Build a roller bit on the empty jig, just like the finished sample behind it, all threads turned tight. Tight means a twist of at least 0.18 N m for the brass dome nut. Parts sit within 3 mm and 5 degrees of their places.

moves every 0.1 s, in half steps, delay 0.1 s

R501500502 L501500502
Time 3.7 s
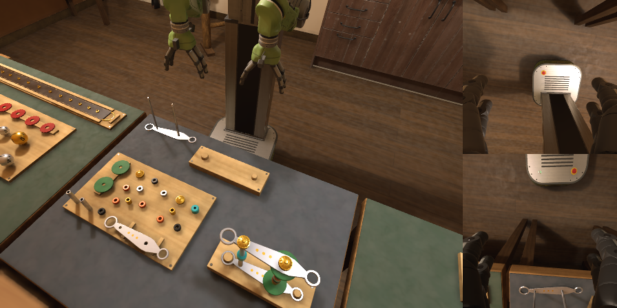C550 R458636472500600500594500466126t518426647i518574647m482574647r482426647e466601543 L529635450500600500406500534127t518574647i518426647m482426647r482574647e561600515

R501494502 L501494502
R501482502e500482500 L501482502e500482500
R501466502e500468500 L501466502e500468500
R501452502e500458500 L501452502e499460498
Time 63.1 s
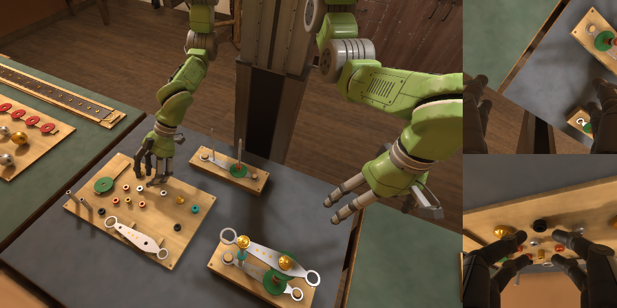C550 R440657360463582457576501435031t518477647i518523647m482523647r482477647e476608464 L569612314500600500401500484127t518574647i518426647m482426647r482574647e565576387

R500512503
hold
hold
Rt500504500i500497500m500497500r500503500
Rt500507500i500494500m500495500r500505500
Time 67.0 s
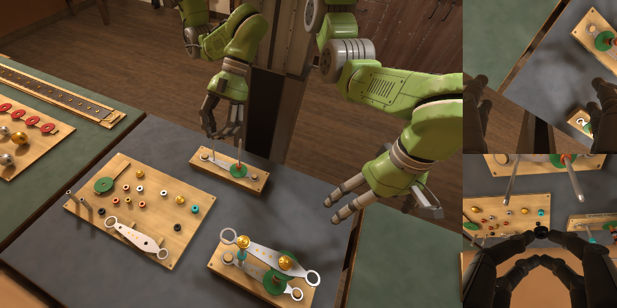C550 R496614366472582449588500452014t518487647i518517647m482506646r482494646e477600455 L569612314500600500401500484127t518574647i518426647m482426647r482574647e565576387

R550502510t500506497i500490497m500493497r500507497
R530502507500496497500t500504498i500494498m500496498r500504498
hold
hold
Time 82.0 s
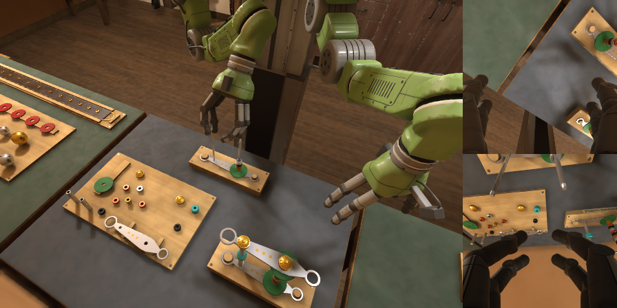C550 R491611362470582451585500448030t518477647i518523647m482523647r482477647e479599451 L569612314500600500401500484127t518574647i518426647m482426647r482574647e565576387

R398498462
R399500463498504501500
R409512466498506501500
R420530470498506501500
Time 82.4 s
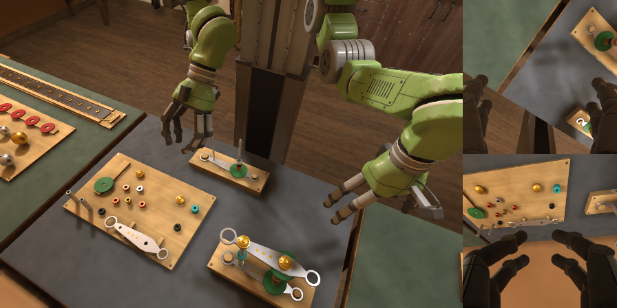C550 R469611353468582452583500445030t518477647i518523647m482523647r482477647e477600448 L569612314500600500401500484127t518574647i518426647m482426647r482574647e565576387

R431556475498506501500
R439578479500506500500
R443588481500506500500
R444590479498504501500
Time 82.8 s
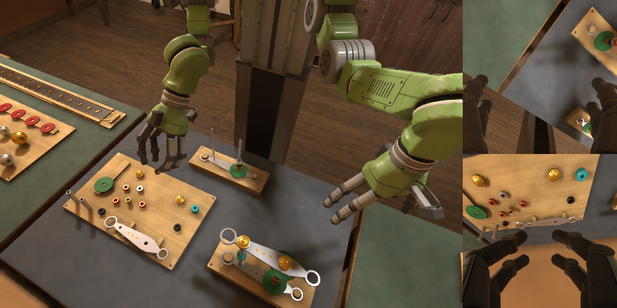C550 R454625347466582454581500441030t518477647i518523647m482523647r482477647e476603447 L569612314500600500401500484127t518574647i518426647m482426647r482574647e565576387

R444590479498504501500
R444588479497506500500
R450580483
R459568486498504501500
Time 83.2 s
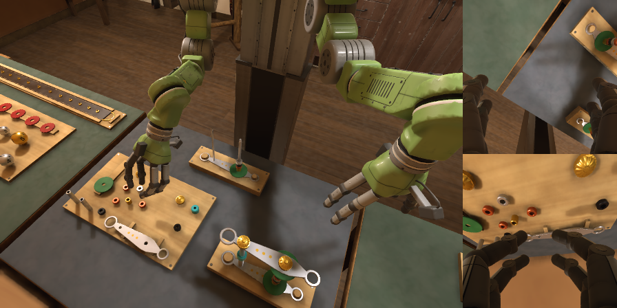C550 R442644343465582455578500438030t518477647i518523647m482523647r482477647e474606446 L569612314500600500401500484127t518574647i518426647m482426647r482574647e565576387

R470548490
R484528495
R493512498
hold
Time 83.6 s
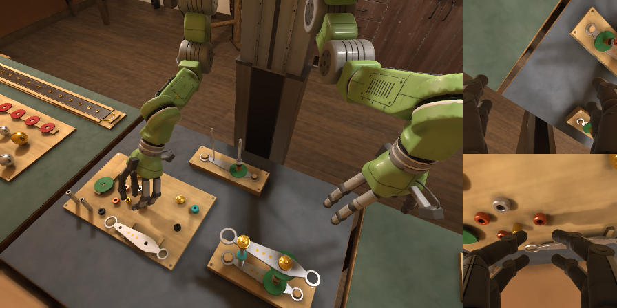C550 R436653340463582456577500437030t518477647i518523647m482523647r482477647e473607444 L569612314500600500401500484127t518574647i518426647m482426647r482574647e565576387

hold
hold
hold
R498512501
R498524501
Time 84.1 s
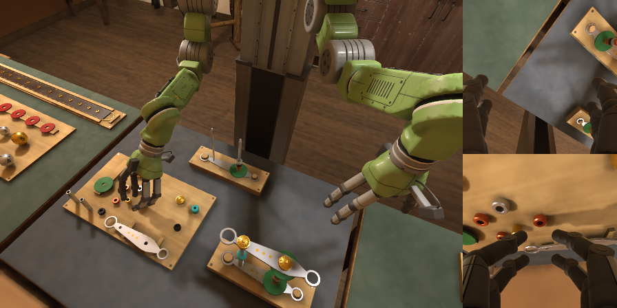C550 R436653340463582455578500437030t518477647i518523647m482523647r482477647e473607444 L569612314500600500401500484127t518574647i518426647m482426647r482574647e565576387

R498526501
R500522503
R500512503
hold
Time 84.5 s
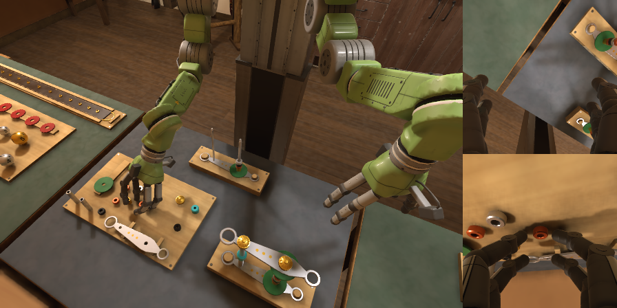C550 R436659340463582455577500437030t518477647i518523647m482523647r482477647e473607444 L569612314500600500401500484127t518574647i518426647m482426647r482574647e565576387

hold
Rt500503500i500497500m500496500r500503500
Rt500505500i500495500m500494500r500505500
Rt500505500r500505500
Rt500505500i500495500m500494500r500505500
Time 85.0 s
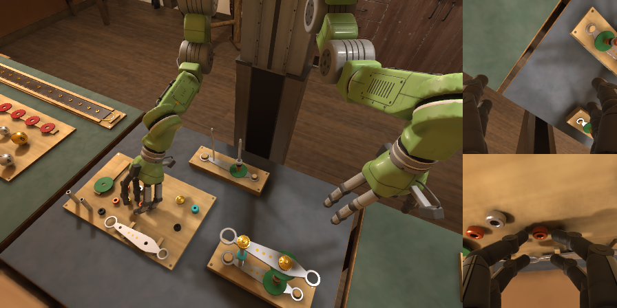C550 R436659340464582455577500437027t518479647i518522647m482521647r482479647e473607444 L569612314500600500401500484127t518574647i518426647m482426647r482574647e565576387

Rt500505500i500494500m500494500r500505500
Rt500505500m500494500r500505500
Rt500505500i500494500m500494500r500505500
Rt500500499i500499500m500494500r500505500
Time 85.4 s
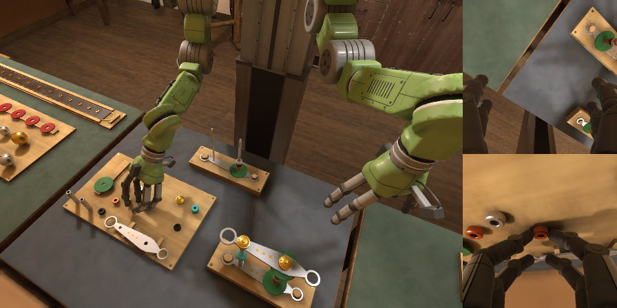C550 R436659340464582455577500437017t518485647i518518647m482514647r482485647e473607444 L569612314500600500401500484127t518574647i518426647m482426647r482574647e565576387

Rt500500499i500499499m500494499r500505499
Rm500494499r500506500
Rr500505500
Rm500497500r500505500
